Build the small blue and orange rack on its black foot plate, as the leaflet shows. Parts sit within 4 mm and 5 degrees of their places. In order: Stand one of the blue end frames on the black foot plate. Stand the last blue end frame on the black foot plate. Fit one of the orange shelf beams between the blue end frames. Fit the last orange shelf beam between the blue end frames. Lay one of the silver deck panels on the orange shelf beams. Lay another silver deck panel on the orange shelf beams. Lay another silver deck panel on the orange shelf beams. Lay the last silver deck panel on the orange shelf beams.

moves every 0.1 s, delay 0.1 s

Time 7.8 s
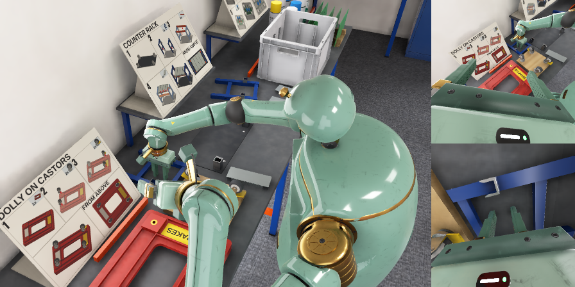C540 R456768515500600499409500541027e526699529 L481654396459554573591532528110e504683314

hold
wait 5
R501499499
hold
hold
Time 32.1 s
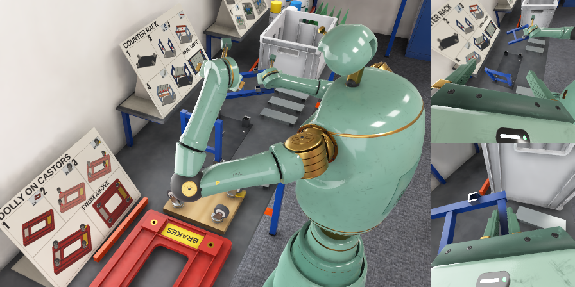C540 R571735653508545589598478503017e638722596 L509654509500554584593532480110e489683425

R504441463512489482500
R499444463512489482500
R493448463512488483500
R488453464511488482500
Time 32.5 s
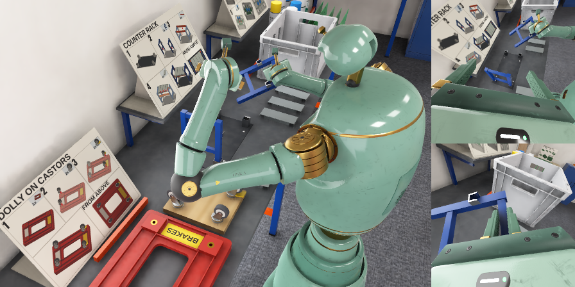C540 R572712637502529596587452513017e637722595 L509654509500554584593532480110e489683425

R483458467511488482500
R478463468511487482500e477497499
R473468470512487482500e476497498
R469474471511487483500e475495498
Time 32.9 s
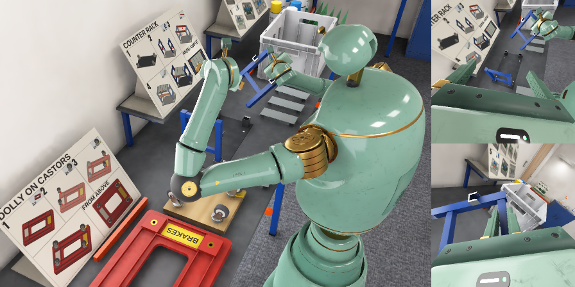C540 R564696624489516598567428519017e628721595 L509654509499554584593532480110e489683425

R464479473511487483500e475488502
R459485475511487482500e476481506
R455492479511487482500e476475509
R452498482510487482500e477472510
